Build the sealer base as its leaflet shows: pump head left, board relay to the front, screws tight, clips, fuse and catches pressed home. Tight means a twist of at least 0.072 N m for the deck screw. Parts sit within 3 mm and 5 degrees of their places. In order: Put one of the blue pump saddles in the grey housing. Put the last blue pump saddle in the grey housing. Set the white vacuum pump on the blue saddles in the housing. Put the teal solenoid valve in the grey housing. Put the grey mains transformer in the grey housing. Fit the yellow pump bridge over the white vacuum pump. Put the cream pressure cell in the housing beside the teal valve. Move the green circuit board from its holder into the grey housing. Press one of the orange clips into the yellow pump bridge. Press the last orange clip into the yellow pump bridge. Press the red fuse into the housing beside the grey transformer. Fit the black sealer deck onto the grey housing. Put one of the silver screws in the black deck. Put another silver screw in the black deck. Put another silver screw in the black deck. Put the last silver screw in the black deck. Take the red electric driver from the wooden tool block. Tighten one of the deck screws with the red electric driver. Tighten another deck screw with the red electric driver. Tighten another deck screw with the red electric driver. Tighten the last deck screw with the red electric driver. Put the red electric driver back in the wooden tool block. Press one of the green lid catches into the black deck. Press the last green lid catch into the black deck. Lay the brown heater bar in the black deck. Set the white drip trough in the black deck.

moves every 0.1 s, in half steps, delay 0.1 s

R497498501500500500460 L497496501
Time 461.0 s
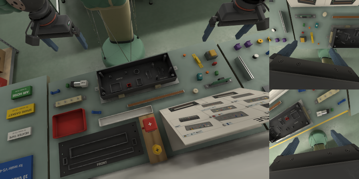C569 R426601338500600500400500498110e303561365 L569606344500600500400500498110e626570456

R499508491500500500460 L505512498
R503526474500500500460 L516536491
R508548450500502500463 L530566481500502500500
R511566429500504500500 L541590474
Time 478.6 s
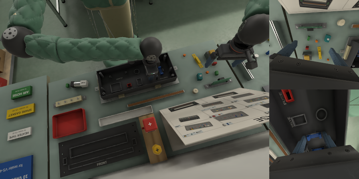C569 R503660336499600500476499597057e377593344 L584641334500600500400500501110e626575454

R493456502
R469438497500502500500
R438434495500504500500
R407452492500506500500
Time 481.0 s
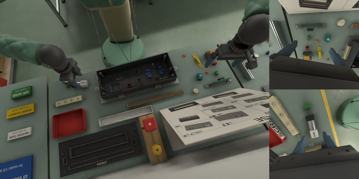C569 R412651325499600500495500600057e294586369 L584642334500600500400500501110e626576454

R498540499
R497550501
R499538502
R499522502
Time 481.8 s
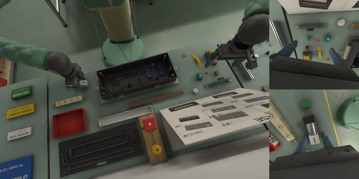C569 R412661325500600500495500600046e294591369 L584641334500600500400500501110e626576454

R497498501500500500460
R499498502500500500460
R499498502500500500467
R499494502
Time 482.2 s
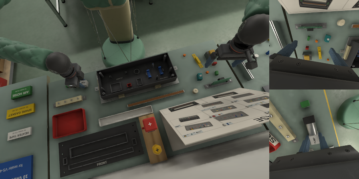C569 R412661325500600500495500600029e294591369 L584641334500600500400500501110e626576454

R497476501
R501450503500498500500
R518420504500496500500e518462485
R544404507500496500500e540454472 Le497498486
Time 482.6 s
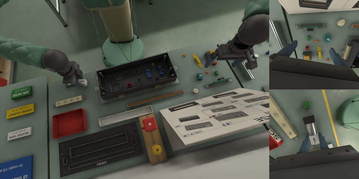C569 R412654325500600500494500600029e294589369 L584642334500600500400500501110e626576454

R582434515500496500500e572474454
R617474519500494500500e603492439
R631496520500492500500
R631498520500492500500
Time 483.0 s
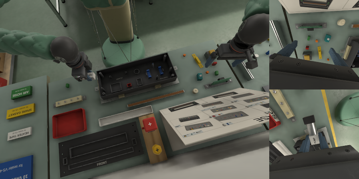C569 R432644327500600501490499600029e307582360 L584642334500600500400500501110e626576454

R630494522498492499500
R632496524498492499500
R630496524498492499500
R632498522501492498500e633506467
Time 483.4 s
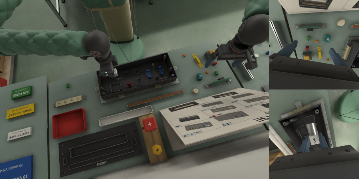C569 R461644332499600500484499599029e332583350 L584641334500600500400500501110e626576454

R629496519501494498500e632500476
R627496520498494499500e634504483 Le497492486
R629498521498492499500e634510489
R630496522498492499500
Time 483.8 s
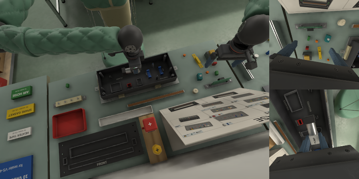C569 R489644336499600501479499598029e359583344 L584642334500600500400500501110e626576454

R625508520498494499500
R613516517499496497500
R566532511
R523542506498498499500
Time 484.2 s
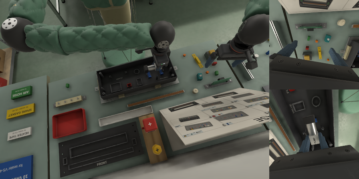C569 R515647339500600501475499597029e386584344 L584642334500600500400500501110e626576454

R499530502
hold
hold
R499496502
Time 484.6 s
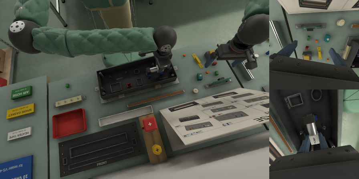C569 R516652340500600500475500597029e389587345 L584641334500600500400500501110e626575454

R499498502
R498502499
R498508499501502498500
R498512499
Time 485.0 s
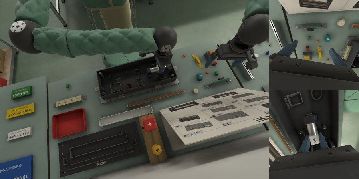C569 R516653339500600500475500597029e390587345 L584642334500600500400500501110e626575454

R497514501
R497514503
R499514504
hold
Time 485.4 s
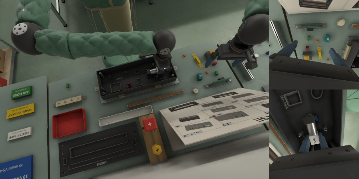C569 R516657339500600500476500597029e389590345 L584642334500600500400500501110e626575454

hold
R497500501
hold
R497500501500500500531
R499498502
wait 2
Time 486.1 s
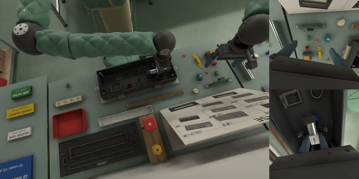C569 R516657339500600500475500597033e389590345 L584642334500600500400500501110e626575454

hold
hold
hold
hold
R499476502 L497496501500500500460
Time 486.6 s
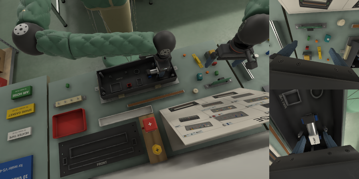C569 R516657339500600500475500597060e390590345 L584641334500600500400500501110e626575454

R494454500 L496498501500500500460
R472430494 L480502497500500500460
R445424488 L460510494500502500460
R414430479 L437518486501504498460
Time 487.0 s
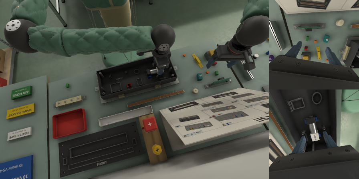C569 R512647338500600500476500597060e387586344 L581643333500600500400500502071e626575453

R388452474 L428524482501504498472
R375468470 L442528485
R372480471 L464526493499502502500e488494462
R376486472 L485516499
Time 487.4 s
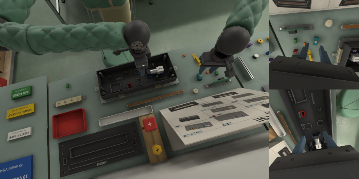C569 R492638333501600500475500597060e365580344 L570648330501600501400501504036e623574444

R372486471
R370488470
R369486467
R373488469
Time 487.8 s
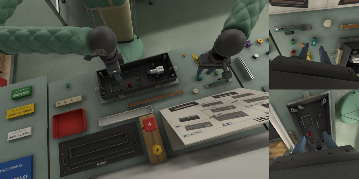C569 R462635326501600500475500597060e340579348 L568650330500600500400500504036e623573442

R370488470
R372486471
R374486471
R373486469e414500543
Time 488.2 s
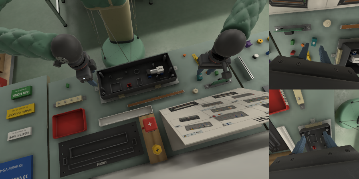C569 R438634320501600500475500597060e316579356 L568650330500600500400500504036e623573442

R371486468e417500547
R375486470e423498549
R377488470 Le495502485
R404488478
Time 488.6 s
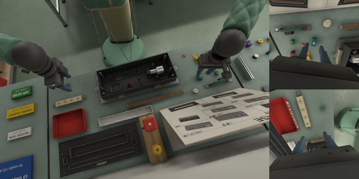C569 R408631312501600500475500597060e296578367 L568650330500600500400500504036e623574443

R431490486
R462498493
hold
R497498501
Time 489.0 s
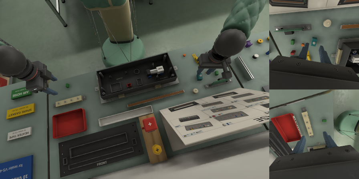C569 R396630309501600500475500597060e287578374 L568650330500600500400500504036e623573443

hold
hold
hold
L499494504
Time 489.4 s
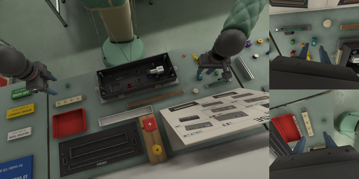C569 R395630309500600500475500597060e287578374 L568650330500600500400500504036e623573442

hold
L499496504
hold
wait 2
L497512501499498497500
